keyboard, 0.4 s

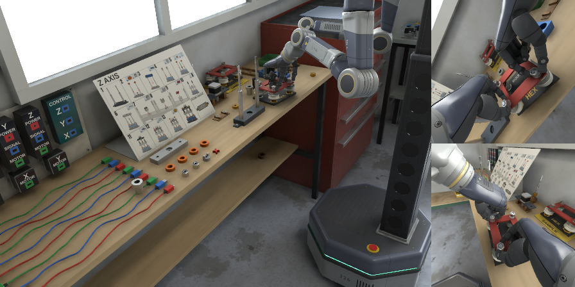R 258 618 1519, 9 85 -52, -99 0 -16, 6, tips 15 31 124, 15 61 126, 6 43 74, -10 40 65, -21 39 60. L 185 618 1446, -19 97 -14, 60 0 -80, 6, tips 15 -32 126, 15 -61 126, 6 -43 74, -9 -40 66, -22 -39 59. Base. Camera 698, -4 51 86, 100 8 0

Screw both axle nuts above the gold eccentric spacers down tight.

R> f1 e9 x6 thumb 1 7 -3 index 2 -9 -3 middle 0 0 -3 ring 0 0 -3 little 0 0 -3 L> s1 e9 x6 thumb 0 -8 -3 index 1 7 -2 middle 0 0 -3 ring -1 0 -2 little 1 -1 -2
